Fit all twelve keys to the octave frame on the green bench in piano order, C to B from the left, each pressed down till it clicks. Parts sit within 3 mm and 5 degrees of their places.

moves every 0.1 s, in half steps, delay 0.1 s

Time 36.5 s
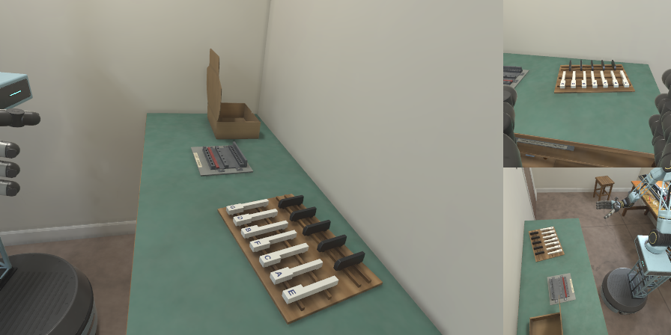C527 R411554359589522540540505408152t500408676i530590678m500590678r470590678e314434368

hold
Ri500503499r500503499
Ri500513494r500513494
Ri500520490r500520490
Ri500528482r500528482
Ri500522485r500522485
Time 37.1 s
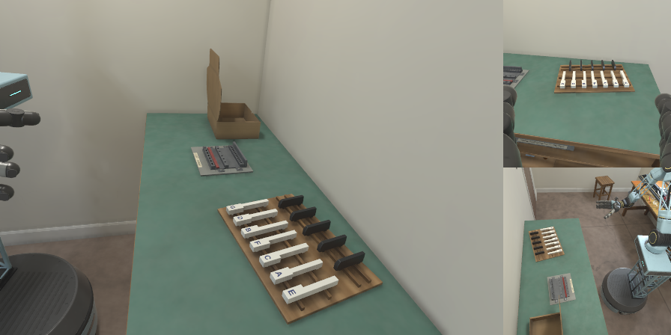C527 R411554359589522540540505408152t500408676i530605671m500590678r470605671e314434368

Ri500515489r500515489
Ri500507494r500507494
hold
Ri500501499r500501499
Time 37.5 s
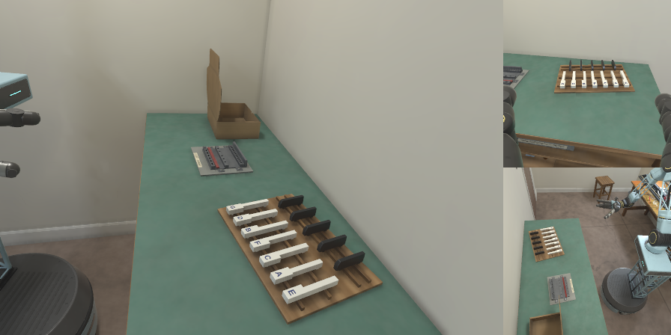C527 R411554359589522540540505408152t500407676i530623659m500590678r470623659e314434368

B503500495
Ri500503497r500503497 B512500482
Ri500504496r500504496 B524499465
R503502498 B533499451
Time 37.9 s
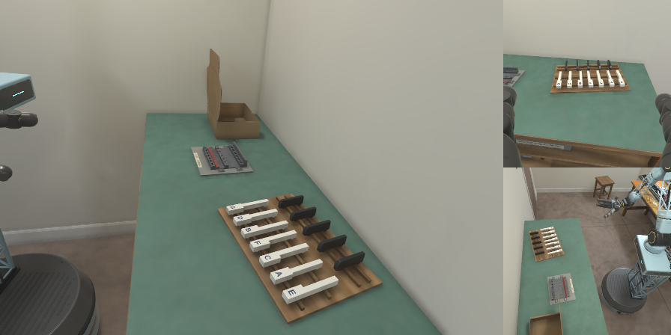C527 R411553355591522536536504407152t500407676i530621660m500590678r470621660e315434368

B538498444
B538498442
R497500499 B535498448
B528499459
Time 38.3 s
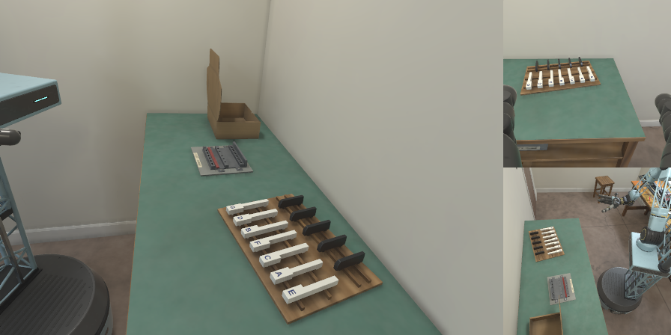C527 R412554334595522521521505402152t500407676i530621660m500590678r470621660e318434364

B518499475
R501498502
hold
hold
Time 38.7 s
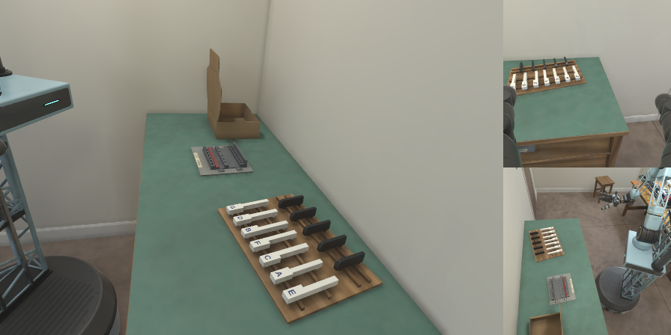C527 R412554327596522515515505401152t500407676i530621660m500590678r470621660e321434362

R501500502
hold
hold
hold
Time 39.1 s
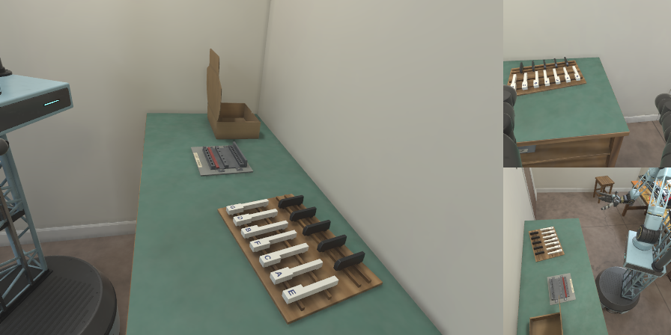C527 R412554327596522515515505401152t500407676i530621660m500590678r470621660e321434362

R506490501499500503500t500501500i500503497m500499500r500503497
R515478505497498507500t500504500m500496500
R541476512495494515500t500508500m500492500
R567480517494494520500t500510500i500504496m500490500r500504496
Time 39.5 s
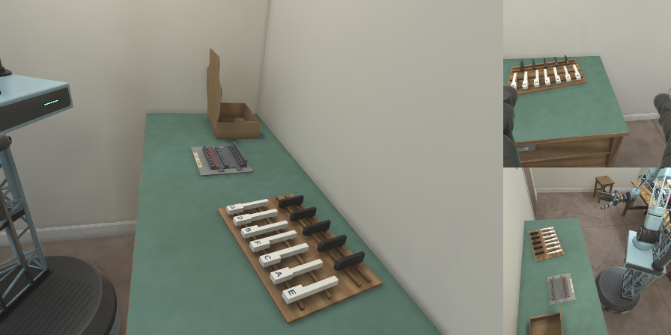C527 R414551328595526516515504401152t500410676i530620661m500587678r470620661e322432365

R589486522492494521500t500511500m500490500
R599490526493494519500t500509499m500490499
R601492526493496516500t500507499m500490499
R601494526493498516500t500506499m500489499
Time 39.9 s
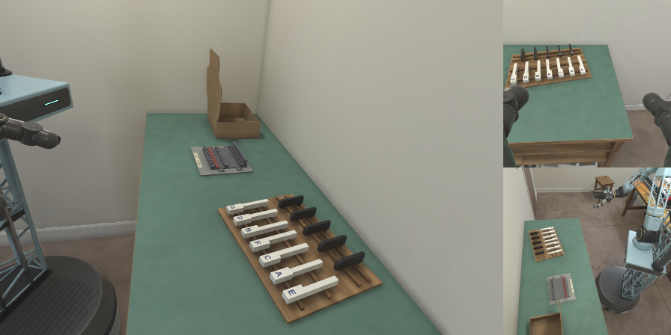C527 R434549333590540520520502402128t500422676i530620661m500574678r470620661e332427374

R600496527493496516500t500506500m500489500
R602496528493494519500t500507500m500489500
R603498525492494521500t500508500m500489500
R604496527490496522500t500509500m500489500
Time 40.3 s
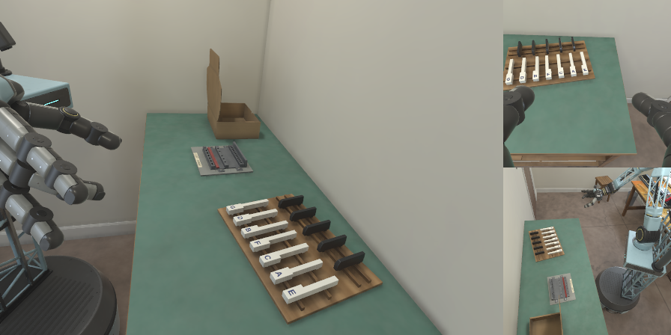C527 R455549338583552521524501403109t500429676i530620661m500561678r470620661e342426378

R602494528491496520500t500509500m500494500
R602494528491494520500t500509500m500495500
R599498526489494521500t500509500e555512506
R599498526489494521500t500509500e551518494
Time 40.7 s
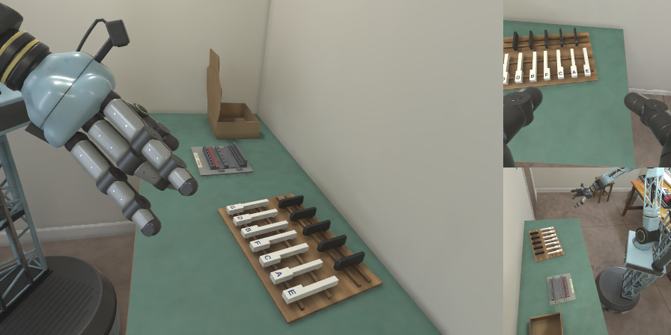C527 R478548344572566522529499404091t500438676i530620661m500553678r470620661e354427380

R599496526488496519500t500499500m500495500e553522490
R601496526488496519500t500507500i500502498m500482499r500502498e563524496
R602496528488494519500t500499500i500505496m500500501r500505496e573530499
R603498530488494519500t500504500e578536501
